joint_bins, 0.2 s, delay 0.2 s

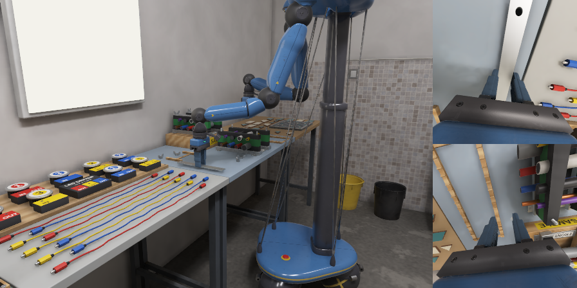R joints 15 -14 124 0 -110 5, 332 -282 161, 0 0 -100, 34 94 0, 34. L joints 12 13 70 0 -83 -32, 498 307 24, 0 0 -100, 34 94 0, 29. Torso joints 805. Base. Camera 149 1674 456, 19 -95 -23, -98 -19 -1

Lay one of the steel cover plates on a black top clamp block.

127 128 128 128 128 129 91 110 115 155 128 113 146 1 128 128 128 128
